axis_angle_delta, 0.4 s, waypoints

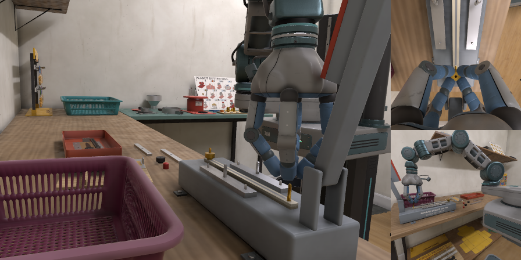R 520 367 117, 1 6 -100, -60 80 4, 13, tips 0 -16 157, 16 0 157, 0 16 157, -16 0 157. Camera 871 664 230, -54 -83 -15, -84 54 3

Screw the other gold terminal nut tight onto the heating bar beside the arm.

position: 0.1 0.3 -0.1; rotation: 0.61 -0.60 -0.52 0.3; gripper: 0.0; thumb: 0.0 1.1 -0.5; index: -1.6 0.0 -0.9; middle: 0.0 -1.7 -0.9; ring: 1.5 0.0 -0.8
